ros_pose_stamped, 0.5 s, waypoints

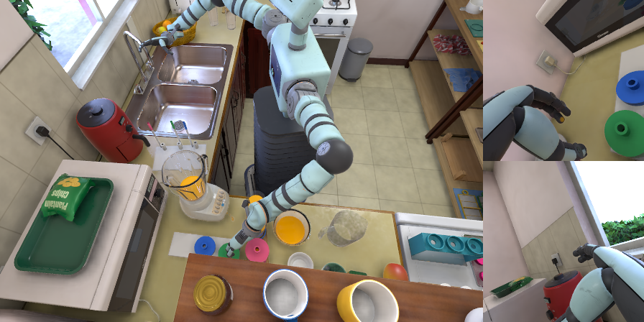R 585 -261 1274, 0 98 -19, 94 7 34, 81, tips 13 -31 89, 18 110 90, 3 110 91. L 321 631 1076, 7 8 -99, -81 -57 -10, 40, tips 13 -13 104, 20 -66 106, 6 -65 105. Base. Camera 289 850 2026, -3 -52 -85, -99 13 -5
right_pose: {position: {x: 0.5847, y: -0.2611, z: 1.2737}, orientation: {x: -0.439, y: -0.635, z: -0.522, w: 0.362}}
right_gripper: {position: 0.0806}
right_thumb: {thumb_x: 0.0127, thumb_y: -0.0311, thumb_z: 0.0892}
right_index: {index_x: 0.0182, index_y: 0.1100, index_z: 0.0896}
right_middle: {middle_x: 0.0033, middle_y: 0.1103, middle_z: 0.0908}
left_pose: {position: {x: 0.3210, y: 0.6307, z: 1.0761}, orientation: {x: -0.887, y: 0.460, z: -0.011, w: 0.053}}
left_gripper: {position: 0.0403}
left_thumb: {thumb_x: 0.0129, thumb_y: -0.0128, thumb_z: 0.1045}
left_index: {index_x: 0.0202, index_y: -0.0659, index_z: 0.1055}
left_middle: {middle_x: 0.0056, middle_y: -0.0654, middle_z: 0.1054}
base: {forward: 0.0000, left: 0.0000, turn_left: 0.000}

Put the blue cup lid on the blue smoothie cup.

right_pose: {position: {x: 0.5853, y: -0.2608, z: 1.2735}, orientation: {x: -0.439, y: -0.635, z: -0.522, w: 0.362}}
right_thumb: {thumb_x: 0.0127, thumb_y: -0.0305, thumb_z: 0.0892}
right_index: {index_x: 0.0183, index_y: 0.1100, index_z: 0.0896}
right_middle: {middle_x: 0.0032, middle_y: 0.1110, middle_z: 0.0914}
left_pose: {position: {x: 0.4605, y: 0.5754, z: 1.0033}, orientation: {x: -0.868, y: 0.497, z: 0.001, w: 0.002}}
left_gripper: {position: 0.0402}
left_thumb: {thumb_x: 0.0131, thumb_y: -0.0129, thumb_z: 0.1045}
left_middle: {middle_x: 0.0057, middle_y: -0.0653, middle_z: 0.1054}
base: {forward: 0.0000, left: 0.0001, turn_left: 0.000}
